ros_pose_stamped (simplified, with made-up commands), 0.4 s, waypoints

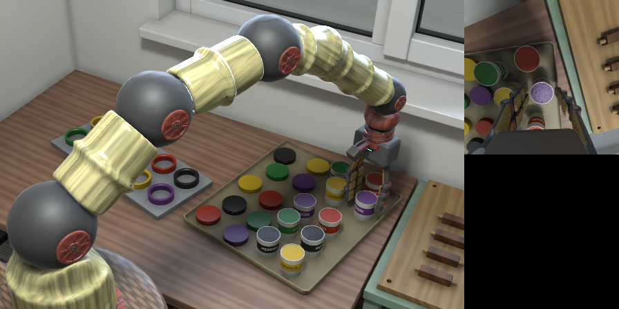R 792 -62 60, -1 0 -100, 0 -100 0, 61. Base. Camera -318 -705 1117, 57 56 -60, 71 -70 2
pose: {position: {x: 0.7919, y: -0.0616, z: 0.0602}, orientation: {x: -1.000, y: 0.001, z: 0.004, w: 0.002}}
gripper: {position: 0.0615}
base: {forward: 0.0000, left: 0.0000, turn_left: 0.000}

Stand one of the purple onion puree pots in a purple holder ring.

pose: {position: {x: 0.7917, y: -0.0623, z: 0.0605}, orientation: {x: -1.000, y: 0.001, z: 0.005, w: 0.002}}
gripper: {position: 0.0465}
base: {forward: 0.0000, left: 0.0001, turn_left: 0.000}
